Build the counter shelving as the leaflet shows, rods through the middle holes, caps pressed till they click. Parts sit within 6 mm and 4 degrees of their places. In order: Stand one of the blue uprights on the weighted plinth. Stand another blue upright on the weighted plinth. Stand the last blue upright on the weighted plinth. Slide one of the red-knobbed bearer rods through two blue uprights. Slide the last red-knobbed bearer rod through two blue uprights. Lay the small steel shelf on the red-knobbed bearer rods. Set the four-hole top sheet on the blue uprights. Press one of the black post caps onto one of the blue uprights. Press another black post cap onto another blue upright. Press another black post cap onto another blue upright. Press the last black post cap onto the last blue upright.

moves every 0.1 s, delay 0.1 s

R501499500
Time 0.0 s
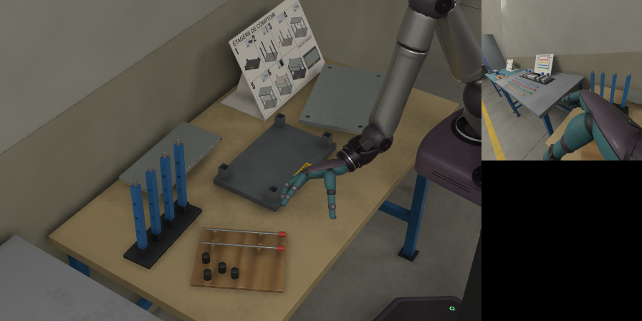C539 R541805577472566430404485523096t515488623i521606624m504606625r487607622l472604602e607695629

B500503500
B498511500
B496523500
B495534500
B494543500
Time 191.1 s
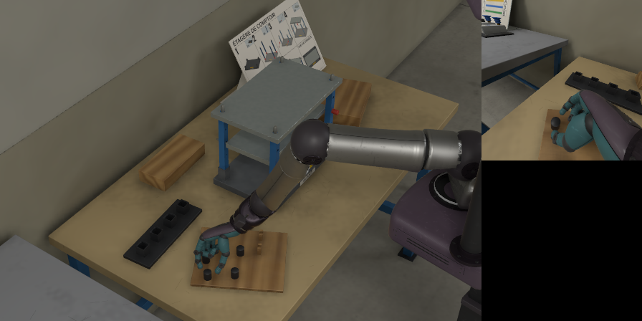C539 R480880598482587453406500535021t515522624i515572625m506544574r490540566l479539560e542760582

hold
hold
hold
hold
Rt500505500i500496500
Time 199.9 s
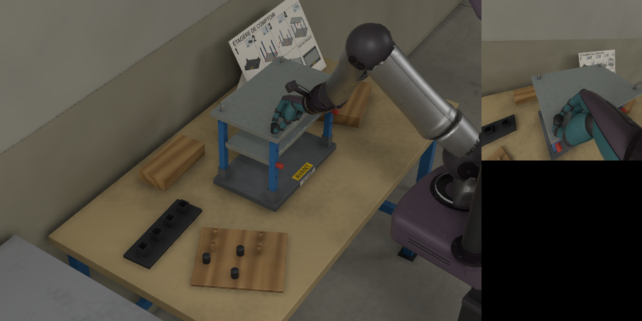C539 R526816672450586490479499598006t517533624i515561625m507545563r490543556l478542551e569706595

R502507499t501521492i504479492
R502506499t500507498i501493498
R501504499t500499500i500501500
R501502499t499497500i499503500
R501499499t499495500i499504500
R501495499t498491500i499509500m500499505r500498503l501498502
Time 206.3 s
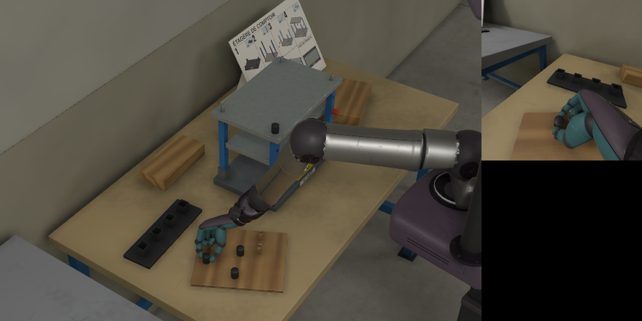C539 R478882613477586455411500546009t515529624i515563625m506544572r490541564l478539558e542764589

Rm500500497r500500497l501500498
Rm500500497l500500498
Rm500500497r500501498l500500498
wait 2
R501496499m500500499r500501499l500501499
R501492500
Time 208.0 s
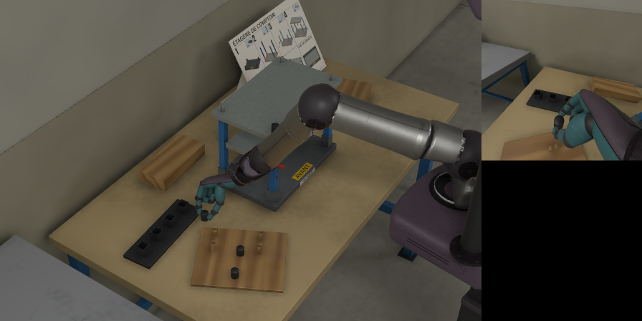C539 R477855631470587460421500561009t515530624i516563625m506544567r490542559l479541554e547743593

R499448557500517500500e515471515
R499447557501517500500
R499447557501517500500
R500447558500517500500
R499447557500516500500
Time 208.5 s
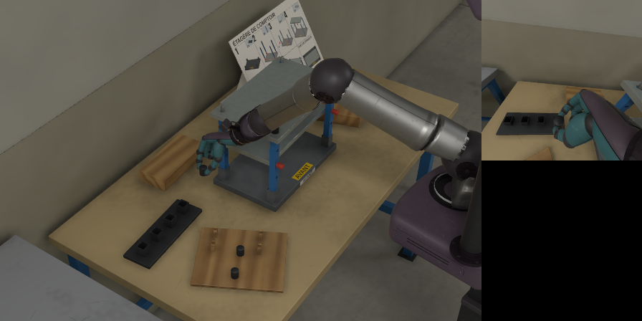C539 R476832656461587469439500579009t515530624i516563625m506544567r490542559l479541554e554728601

R500448557500516500500e509488508
R500449557501517500500e503495501
R502451556501517500500e498502497
R510458555500517500500t501505499e497504499
R519467553500517500500e497505502
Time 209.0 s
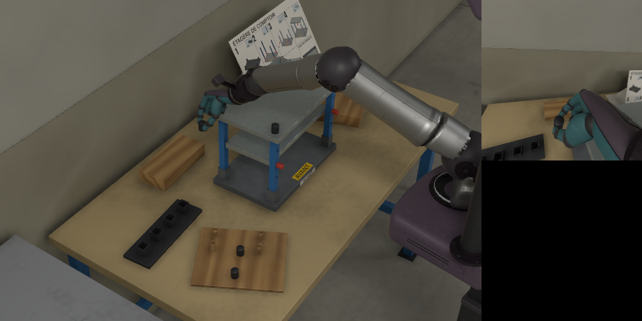C539 R476812680455587479459500591009t515530624i516563625m506544567r490542559l479541554e556725603

R529479547500516501500e500502505
R534489541500514501500
R532496531500511500500
R525499522500507500500
R515500512500504500500
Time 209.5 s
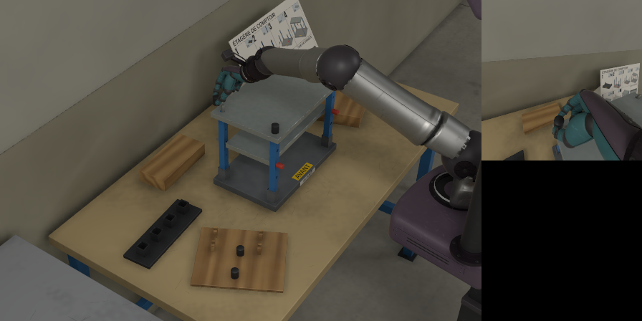C539 R486807695452587487475500597009t515530624i516563625m506544567r490542559l479541554e557725605

R508500505
hold
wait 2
R502500500
R503501499
R503503499
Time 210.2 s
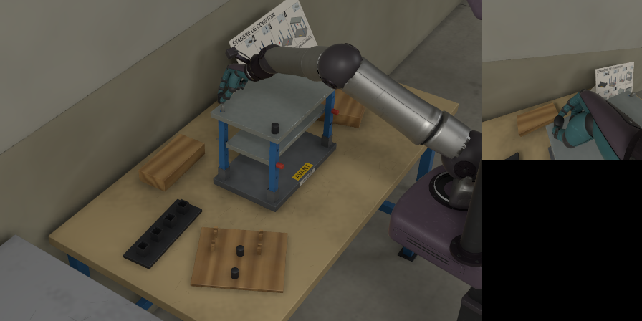C539 R488807697452587488477500597009t515530624i516563625m506544567r490542559l479541554e557725606

R504504499
R504506500
R504506500
R503507500
R502507499
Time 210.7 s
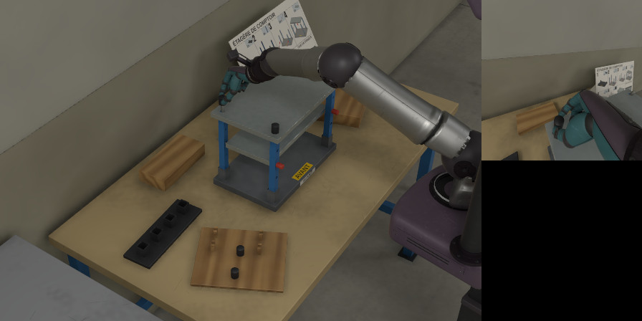C539 R489810697452587488477500597009t515530624i516563625m506544567r490542559l479541554e558725607

R501507499
R501507500
R501506500
R501505500
R502504500
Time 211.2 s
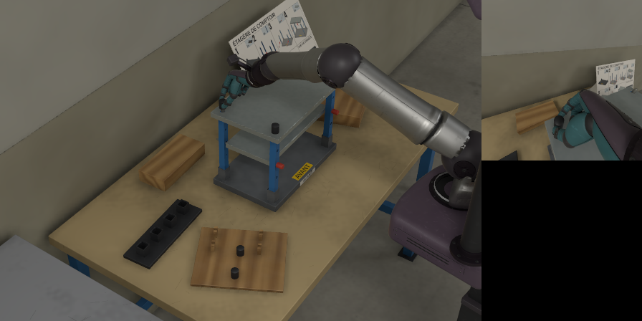C539 R489813697452587488477500597009t515530624i516563625m506544567r490542559l479541554e558726608

R502502500
hold
hold
hold
Rt501512497i501488496
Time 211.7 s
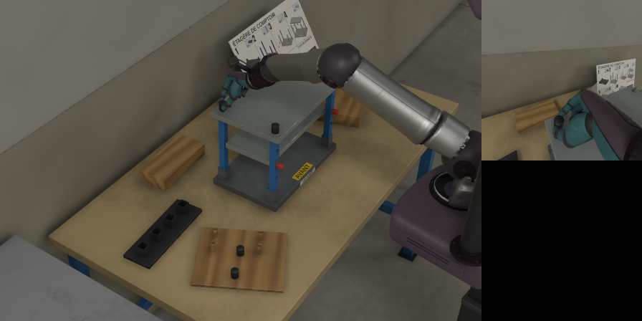C539 R489814697452587488477500597009t515530624i516563625m506544567r490542559l479541554e558726608

Rt502522493i503479492
Rt503528489i505473488m500501498r499500499l500501499
Rr499501498l500501498
R502501500t503528489i505473488m500501498r500501498
R502503500m500500498r500501498
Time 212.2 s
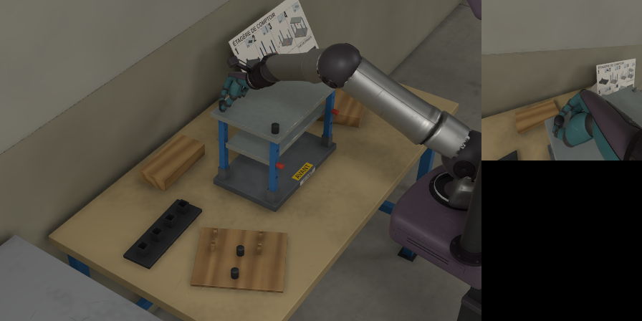C539 R489814697452587488477500597006t516532624i515562625m506545565r490542558l478542552e558726608

R502505500l500500499
R502507500
R501508500
R501509499
R501510499e497507501
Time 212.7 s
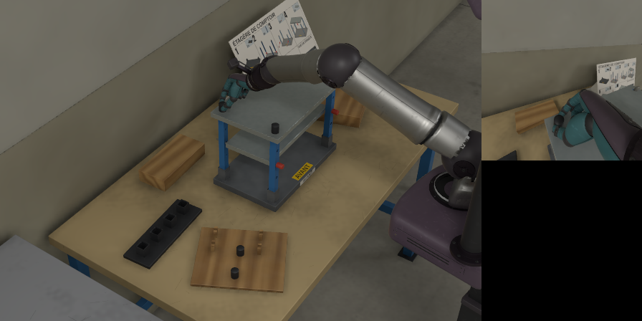C539 R489816697451587489477500597006t517532624i516562625m506545563r490543556l478542551e558727609

R502511499e496508500
Re497507500
Rt499527488
R501509498
hold
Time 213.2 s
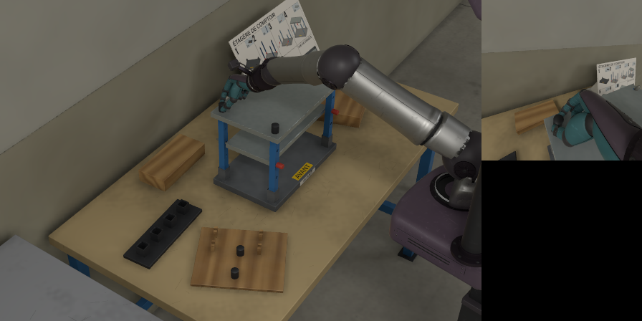C539 R489816698451586489477500597006t519532624i517561625m506545563r490543556l478542551e557728609

hold
R501507498t499514496i502486496
R501505498t500500501i500499500
R501504498t500498500i500502500
R501502498t499497500i499504500
R501497498t499492499i500509500m500499503r500499502l500499501
R502495499t497491500i499511501m500500506r500500504l500500503
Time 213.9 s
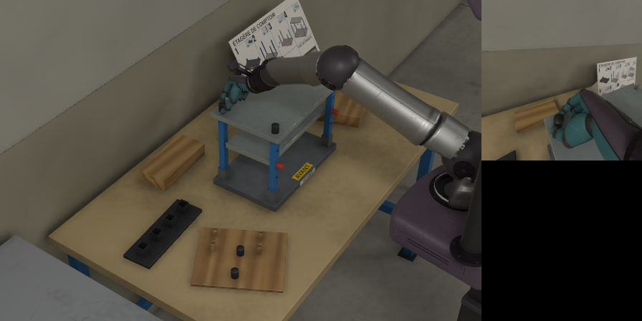C539 R489817697451587489477500597011t519528624i517564625m506545563r490543556l478542551e557728609

R502492500t497494500i498510500m500500506r500499504l501499503
R502489500t498498500i499502500m500500506l501498506
R502482500m500499505r500497504
R503474499t499501500i500498500r500498504l500500503
R503469494500499500500m500500502l500500502
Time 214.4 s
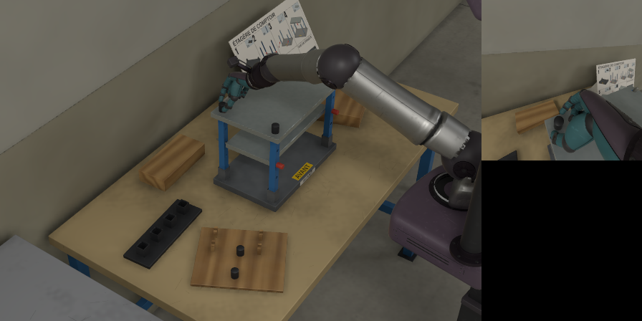C539 R489812697452587488477500597022t516521624i515573625m506543573r490540563l478539558e558726607

R502468487500497500500i500499500r500500502
R501477474500493500500r500500502
R498488461500489500500e511477487
R495501447500485500500l501500500e512478488
R493512438500482500500e511481489
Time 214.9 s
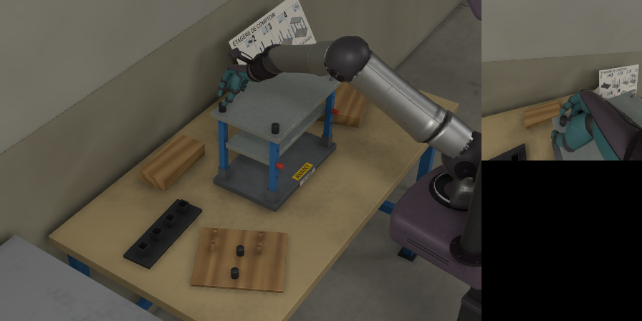C539 R488804686453587484467500595021t515522624i515572625m506544574r490540566l478539559e562717602

R494520434500481500500e510485492
R495526434500480500500e506491494
R500533439500480501500e500499496
R505542445500480500500
R512550454500480500500
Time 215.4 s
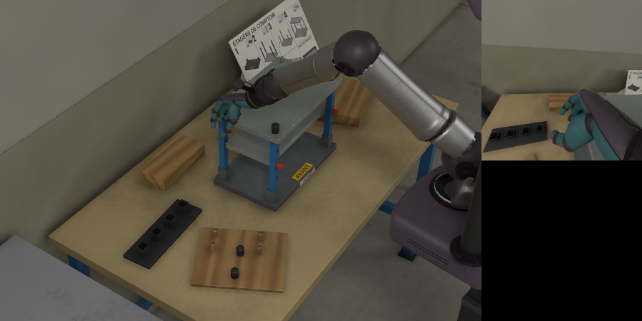C539 R486814662458587473446500584021t515522624i515572625m506544574r490540566l479539559e564713599

R516557460500481500500
R519561464500481501500
R520563466500480501500
R521564467500480501500
R521564466500480500500e477546508
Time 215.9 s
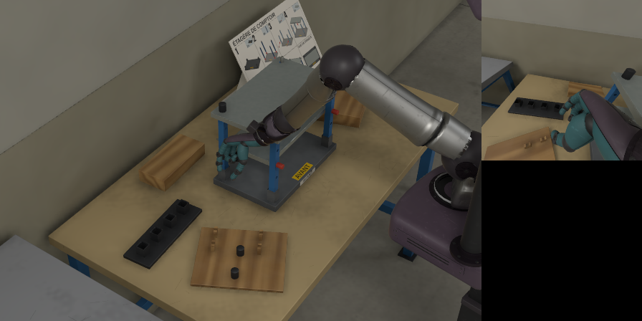C539 R493840644468587462423500564021t515522624i515572625m506544574r490540566l479539559e556726602

R522565466500481500500
R521564466500481500500
R519559469500482501500
R517552473500484501500
R514539478500488500500
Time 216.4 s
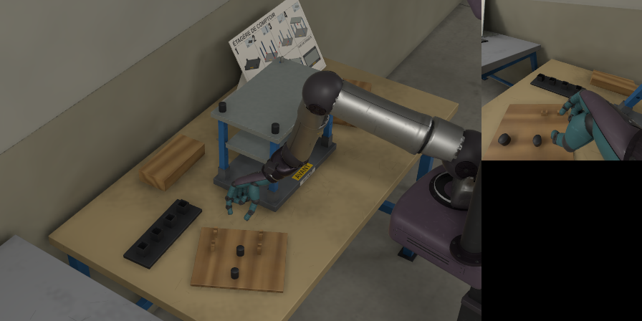C539 R501865631479587455409500542021t515522624i515572625m506544574r490540566l479539559e548745605

R510528484500492500500
R506515491500495500500
R504507496
R502502499
hold
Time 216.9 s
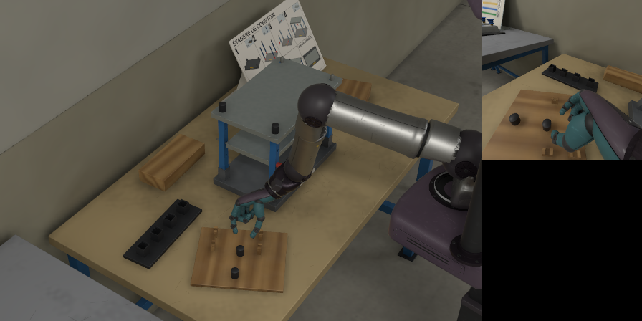C539 R504873627483587454406500534021t515522624i515572625m506544574r490540566l479539559e547751606

hold
R500502497
R499505493
R496510488499500500500
R495515485e495515491
R495518485e495518492
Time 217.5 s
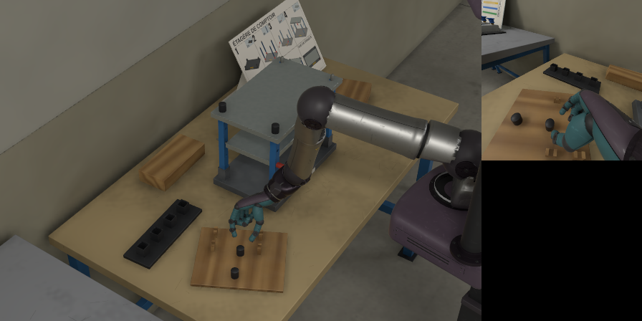C539 R503875624483587453406500534021t515522624i515572625m506544574r490540566l479539559e547752605

R496519487
R497515491
R499511494
hold
R501502499
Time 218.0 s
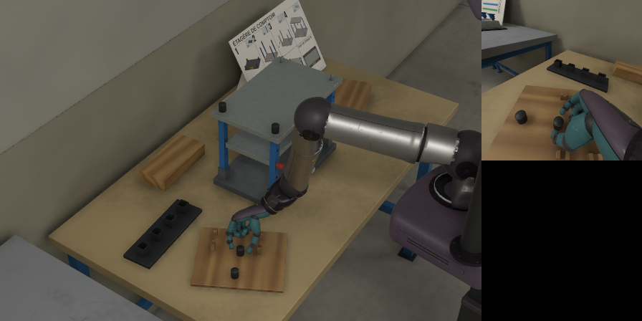C539 R501882620483587453406500534021t515522624i515572625m506544574r490540566l479539559e545759603

hold
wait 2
Rt500504500i500496500
hold
Ri500496500
Rt500503500i500496500
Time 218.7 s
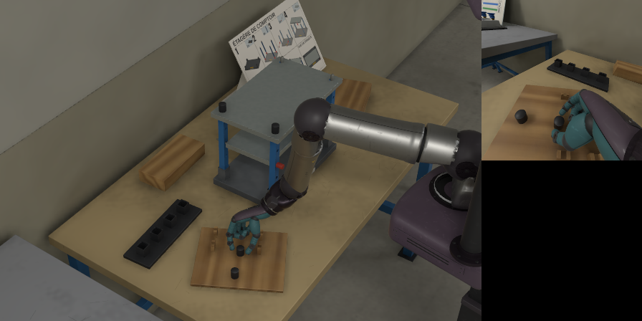C539 R501882620483587453406500534016t515525624i515569625m506544574r490540566l479539559e545759603

Rt500503500i500496500
Rt500503500i500496500
Rt500503500i500496500
Rt500503500i500496500
Rt500499500i499500500
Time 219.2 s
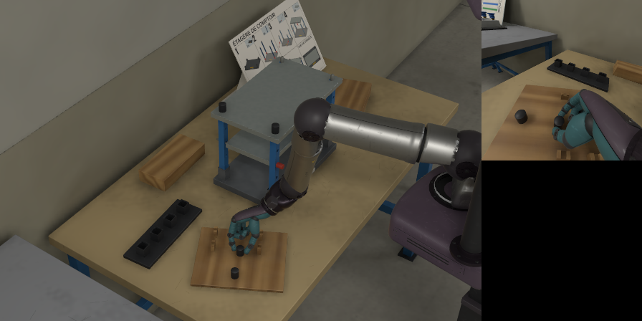C539 R501882620483587453406500534010t515529624i516564625m507544574r490540566l479539559e545759603

Rt500504499i500496499m500500499r500501499l500500499
Rt500505499i501495499m500500497r500500497l500500497
Rt500506499i501494499
Rm500500497r500500497l501500497
Rt500506499m500500497r500500497
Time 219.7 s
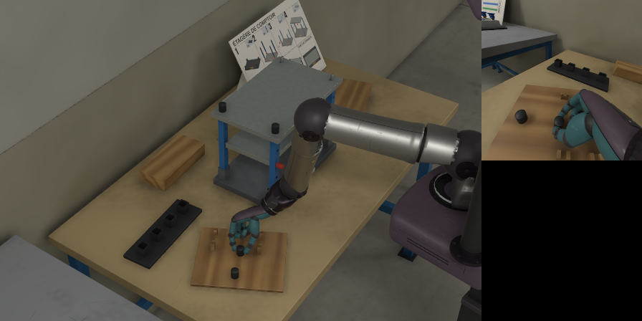C539 R501882620483587453406500534009t515530624i516562626m507544571r490540563l479539556e545759603

Rm500500497l500501498
Rt501506499m500500497r500501498
hold
R501496500
R501492500i501494498r500501499l500501499
R502484500
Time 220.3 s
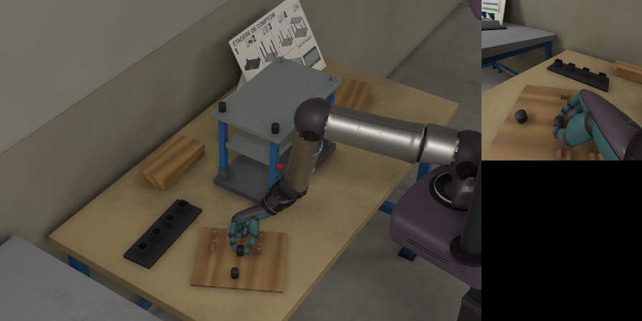C539 R501882620483587453406500534008t515530624i516563626m507544567r490541560l478540554e545759603

R503477500
R509469502500502500500
R518465504500505500500
R532461508500508500500
R544460510500511500500
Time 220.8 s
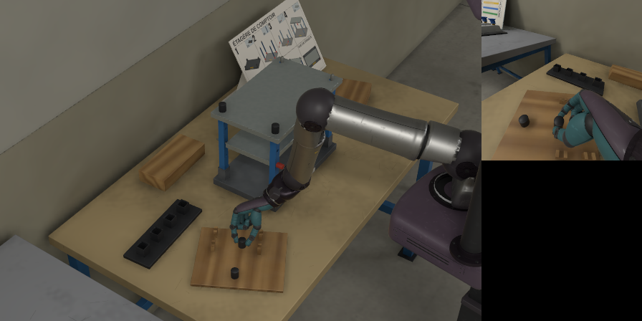C539 R503873620482587453407500536008t515530624i516562625m507544567r490541559l478541554e546750602

R554460513500514500500
R559460514500516500500e515462501
R562460516500517500500e516465502
R562461517499517500500
R559462523499517500500
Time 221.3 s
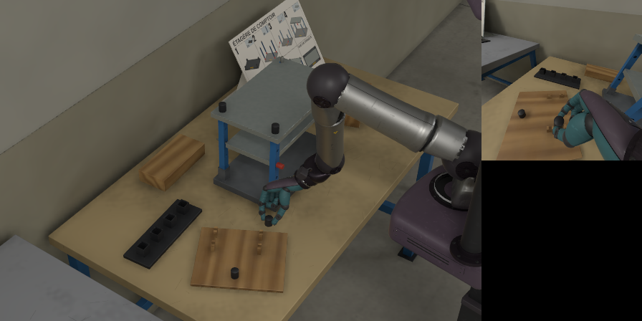C539 R523857626473587458416500554008t515530624i516562625m507544567r490541559l478541553e552733602

R555463530499517500500
R549465540500517500500
R544466548500517500500
R541467553500517500500
R539467556500517500500
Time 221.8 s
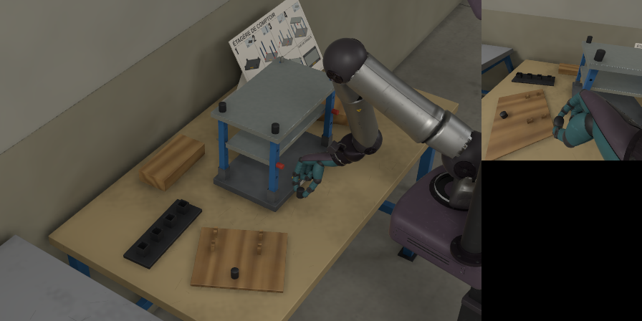C539 R544842639464587466431500572008t515530624i516562625m507544567r490541559l478541553e561721607

R538468557500517500500
R537468558500517500500
R537468558500517500500
R537468558500517500500
R537467558500517500500e522485510
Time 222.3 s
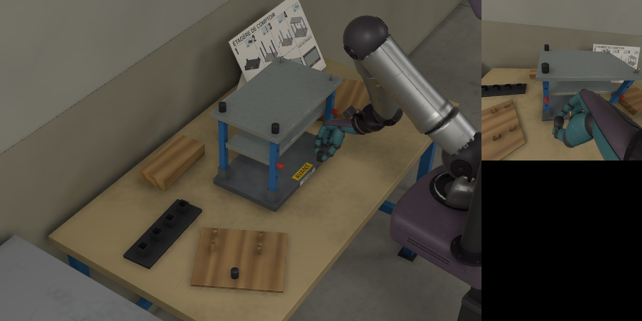C539 R560828665456587476452500588008t515530624i516562625m507544567r490541559l478541553e574710616

R537467557500517500500e520488508
R537468557500517500500t502506499i500495499
R536468557500518500500
R531471559500518500500
R524474561501518500500
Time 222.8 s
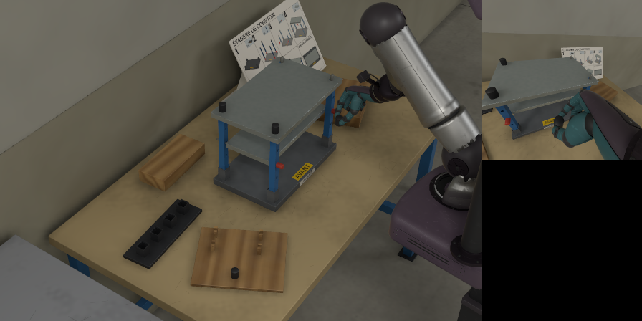C539 R573816686452586486472501596008t516530624i515563626m507544567r490541559l478541553e581706619

R513480564501517500500
R502486566500517500500
R493491568500517500500e490520517
R487494568500517500500
R485496564501517500500
